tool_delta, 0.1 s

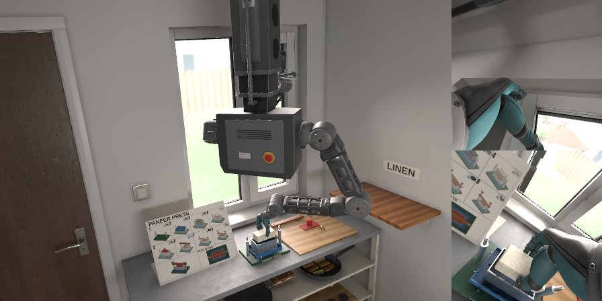R 135 858 1400, -1 100 -1, -43 0 90, 47, tips 15 14 124, 24 76 125, 6 77 125, -10 42 56. L 219 12 1747, -11 -13 98, 48 86 17, 96, tips 15 12 123, 21 -106 124, 4 -106 125, -13 -107 122. Base. Camera 982, -2 28 96, 100 7 0

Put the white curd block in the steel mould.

R501499507500500500485t501508499i499496499m500497499r500500500 B500500500
